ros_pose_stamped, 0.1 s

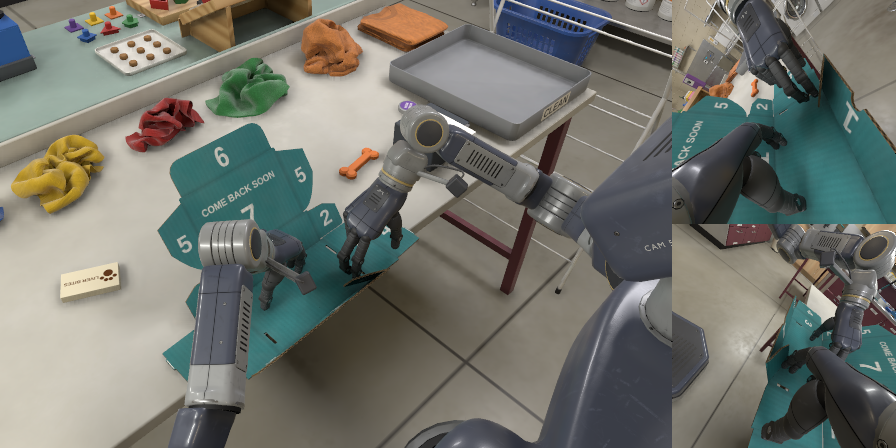R 461 -114 835, -1 -3 -100, 10 99 -3, 83, tips 15 -2 124, 23 96 125, 6 96 125, -10 40 66, -21 39 59. L 542 33 818, 14 3 -99, -28 96 -1, 78, tips 16 -1 125, 23 -93 126, 6 -96 125, -10 -41 66, -22 -40 60. Base. Camera 37 407 1555, 51 -51 -69, -71 -71 0
right_pose: {position: {x: 0.4608, y: -0.1136, z: 0.8346}, orientation: {x: -0.049, y: -0.999, z: 0.017, w: 0.002}}
right_gripper: {position: 0.0832}
right_thumb: {thumb_x: 0.0150, thumb_y: -0.0023, thumb_z: 0.1243}
right_index: {index_x: 0.0234, index_y: 0.0957, index_z: 0.1254}
right_middle: {middle_x: 0.0059, middle_y: 0.0960, middle_z: 0.1249}
right_ring: {ring_x: -0.0099, ring_y: 0.0402, ring_z: 0.0660}
right_little: {little_x: -0.0213, little_y: 0.0390, little_z: 0.0595}
left_pose: {position: {x: 0.5422, y: 0.0328, z: 0.8180}, orientation: {x: -0.142, y: 0.987, z: 0.004, w: 0.072}}
left_gripper: {position: 0.0781}
left_thumb: {thumb_x: 0.0161, thumb_y: -0.0014, thumb_z: 0.1252}
left_index: {index_x: 0.0234, index_y: -0.0929, index_z: 0.1258}
left_middle: {middle_x: 0.0062, middle_y: -0.0960, middle_z: 0.1253}
left_ring: {ring_x: -0.0095, ring_y: -0.0406, ring_z: 0.0660}
left_little: {little_x: -0.0216, little_y: -0.0396, little_z: 0.0597}
base: {forward: 0.0000, left: 0.0000, turn_left: 0.000}

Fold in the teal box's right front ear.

right_pose: {position: {x: 0.4614, y: -0.1178, z: 0.8382}, orientation: {x: -0.048, y: -0.999, z: 0.017, w: 0.002}}
right_gripper: {position: 0.0835}
right_thumb: {thumb_x: 0.0152, thumb_y: -0.0020, thumb_z: 0.1242}
right_index: {index_x: 0.0238, index_y: 0.0957, index_z: 0.1254}
right_middle: {middle_x: 0.0059, middle_y: 0.0962, middle_z: 0.1249}
right_ring: {ring_x: -0.0099, ring_y: 0.0402, ring_z: 0.0663}
right_little: {little_x: -0.0206, little_y: 0.0391, little_z: 0.0598}
left_pose: {position: {x: 0.5387, y: 0.0326, z: 0.8067}, orientation: {x: -0.141, y: 0.987, z: 0.004, w: 0.072}}
left_gripper: {position: 0.0798}
left_thumb: {thumb_x: 0.0156, thumb_y: -0.0005, thumb_z: 0.1244}
left_index: {index_x: 0.0234, index_y: -0.0949, index_z: 0.1258}
left_middle: {middle_x: 0.0062, middle_y: -0.0954, middle_z: 0.1253}
left_ring: {ring_x: -0.0095, ring_y: -0.0406, ring_z: 0.0661}
left_little: {little_x: -0.0214, little_y: -0.0396, little_z: 0.0597}
base: {forward: 0.0001, left: 0.0001, turn_left: 0.000}
